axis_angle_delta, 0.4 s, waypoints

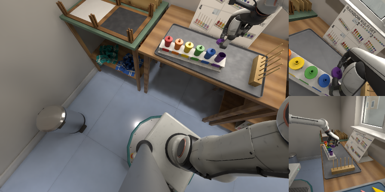R 611 171 124, -15 -4 -99, 95 28 -15, 23, tips 24 37 155, 24 98 156, 9 64 89, -15 61 79, -31 60 72. Base. Camera -15 192 550, 28 23 -93, 63 -78 0

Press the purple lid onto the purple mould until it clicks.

position: -1.9 -4.6 -1.3; rotation: -0.32 0.95 0.01 2.3; gripper: 0.8; thumb: 0.1 1.6 -0.6; index: 0.3 -1.7 -0.7; middle: 0.0 0.0 0.0; ring: 0.0 0.1 0.0; little: 0.1 0.0 0.0
base: 0.0 0.0 0.0
